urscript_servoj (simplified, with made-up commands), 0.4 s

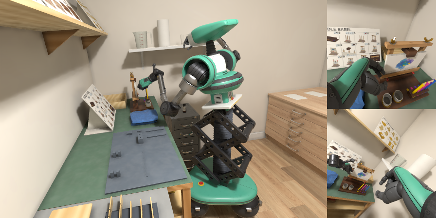R joints -10 86 78 136 104 -71 28, 363 -223 1244, 45 22 -86, 78 37 50, 9, tips 15 29 125, 15 64 126, 7 43 74, -10 40 66, -22 39 60. L joints 42 13 -31 112 -6 -88 91, 611 75 964, 52 -44 -73, -69 -73 -5, 20, tips 15 -29 124, 23 -64 125, 6 -64 125, -10 -41 65, -22 -39 59. Torso joints 210. Base. Camera -416 1211 1315, 56 -75 -34, -82 -57 -8
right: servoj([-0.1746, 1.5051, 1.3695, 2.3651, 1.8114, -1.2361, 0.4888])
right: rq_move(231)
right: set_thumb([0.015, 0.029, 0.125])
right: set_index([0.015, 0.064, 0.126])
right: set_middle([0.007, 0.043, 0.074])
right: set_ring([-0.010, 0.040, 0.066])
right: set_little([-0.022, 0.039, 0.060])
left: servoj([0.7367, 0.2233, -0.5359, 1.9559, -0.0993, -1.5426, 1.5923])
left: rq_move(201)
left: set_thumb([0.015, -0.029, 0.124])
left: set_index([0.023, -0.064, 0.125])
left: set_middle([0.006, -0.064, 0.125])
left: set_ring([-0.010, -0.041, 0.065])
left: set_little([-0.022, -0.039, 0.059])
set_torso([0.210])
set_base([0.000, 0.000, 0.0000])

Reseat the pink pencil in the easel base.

right: servoj([-0.1741, 1.5052, 1.3699, 2.3642, 1.8120, -1.2365, 0.4881])
right: set_ring([-0.011, 0.040, 0.066])
right: set_little([-0.021, 0.038, 0.060])
left: servoj([1.1063, 0.1801, -0.7770, 1.7385, 0.0564, -1.5775, 1.8264])
left: rq_move(191)
left: set_thumb([0.015, -0.027, 0.124])
left: set_index([0.023, -0.066, 0.126])
left: set_middle([0.006, -0.066, 0.126])
left: set_ring([-0.010, -0.041, 0.066])
left: set_little([-0.021, -0.039, 0.060])
set_base([0.000, 0.000, -0.0001])
